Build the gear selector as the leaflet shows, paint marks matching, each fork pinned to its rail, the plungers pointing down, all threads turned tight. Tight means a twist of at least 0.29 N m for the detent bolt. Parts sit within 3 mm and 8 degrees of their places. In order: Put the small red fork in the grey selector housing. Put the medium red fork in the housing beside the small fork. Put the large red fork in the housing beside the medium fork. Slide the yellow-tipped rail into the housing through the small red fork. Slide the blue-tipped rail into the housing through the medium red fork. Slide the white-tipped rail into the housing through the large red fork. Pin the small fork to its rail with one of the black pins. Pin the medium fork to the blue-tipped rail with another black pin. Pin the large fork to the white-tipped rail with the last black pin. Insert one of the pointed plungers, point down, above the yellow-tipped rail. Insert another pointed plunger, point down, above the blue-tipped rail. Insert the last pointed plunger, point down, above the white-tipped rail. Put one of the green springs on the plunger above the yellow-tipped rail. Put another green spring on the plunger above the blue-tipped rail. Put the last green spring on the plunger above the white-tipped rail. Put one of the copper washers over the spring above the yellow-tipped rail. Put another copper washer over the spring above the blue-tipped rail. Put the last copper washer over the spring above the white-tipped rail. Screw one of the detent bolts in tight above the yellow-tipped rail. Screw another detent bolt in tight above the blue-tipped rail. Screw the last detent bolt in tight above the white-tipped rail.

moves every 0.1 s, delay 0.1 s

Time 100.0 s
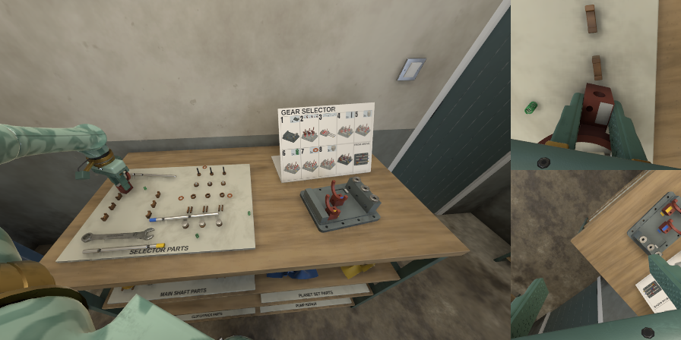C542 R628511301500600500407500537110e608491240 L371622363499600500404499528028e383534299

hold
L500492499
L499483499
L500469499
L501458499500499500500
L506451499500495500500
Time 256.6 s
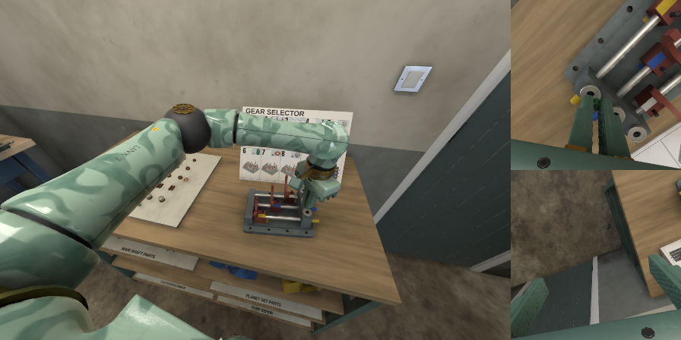C542 R628511301500600500407500537110e607491241 L541604325500600499458501591008e468539324

hold
hold
hold
L500501499
L500503498
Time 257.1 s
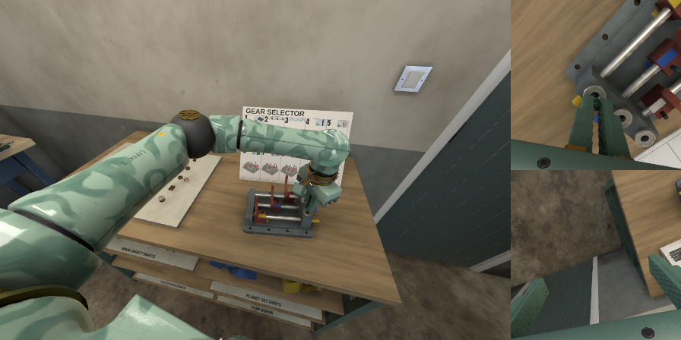C542 R627511301500600500407500537110e607491240 L542606325501600500458501591008e469540324

L499503498
L499503499
L500503500
L500504500
hold
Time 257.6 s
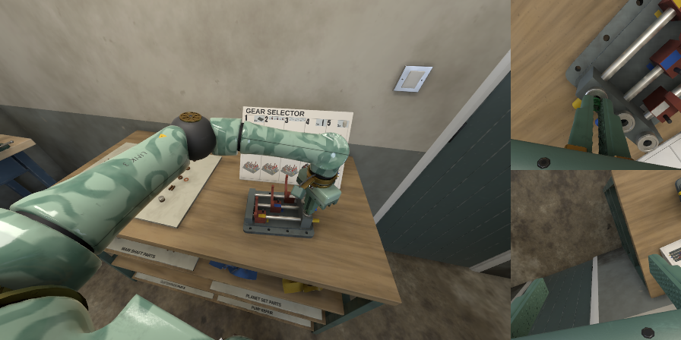C542 R628511301500600500407500537110e607491240 L542608324501600500458501591008e469542324

hold
L499500499
hold
L500500500
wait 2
L499501499
